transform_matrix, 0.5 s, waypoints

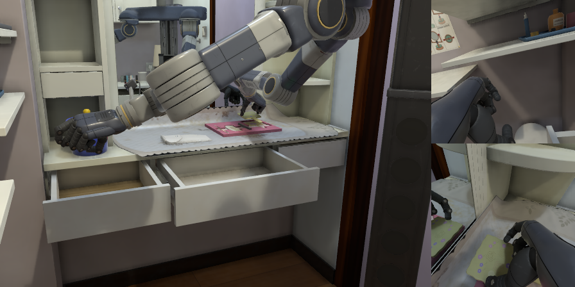R 529 -627 814, 39 -28 -88, -61 -79 -2, 46, tips 18 4 125, 16 86 119, 6 45 63, -10 43 56, -22 42 51. L 582 351 887, 57 13 -81, -36 -85 -39, 30, tips 16 -16 107, 16 -77 108, 6 -44 74, -10 -40 66, -21 -39 60. Base. Camera -103 959 1143, 44 -86 -27, -89 -46 0
right matrix: 0.687 -0.614 0.390 0.529 -0.545 -0.789 -0.283 -0.627 0.481 -0.018 -0.877 0.814; gripper: 0.046; thumb: 0.018 0.004 0.125; index: 0.016 0.086 0.119; middle: 0.006 0.045 0.063; ring: -0.010 0.043 0.056; little: -0.022 0.042 0.051
left matrix: 0.738 -0.360 0.571 0.582 -0.513 -0.849 0.128 0.351 0.439 -0.387 -0.811 0.887; gripper: 0.030; thumb: 0.016 -0.016 0.107; index: 0.016 -0.077 0.108; middle: 0.006 -0.044 0.074; ring: -0.010 -0.040 0.066; little: -0.021 -0.039 0.060
base: 0.000 0.000 0.000

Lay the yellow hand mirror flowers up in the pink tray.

right matrix: 0.678 -0.625 0.388 0.526 -0.559 -0.780 -0.280 -0.628 0.478 -0.027 -0.878 0.803; gripper: 0.031; thumb: 0.019 0.048 0.116; index: 0.019 0.050 0.108; middle: 0.006 0.045 0.062; ring: -0.011 0.043 0.057; little: -0.021 0.041 0.052
left matrix: 0.738 -0.360 0.571 0.582 -0.512 -0.849 0.128 0.351 0.439 -0.387 -0.811 0.887; thumb: 0.016 -0.017 0.107; index: 0.016 -0.078 0.108; middle: 0.006 -0.043 0.074; ring: -0.010 -0.040 0.065
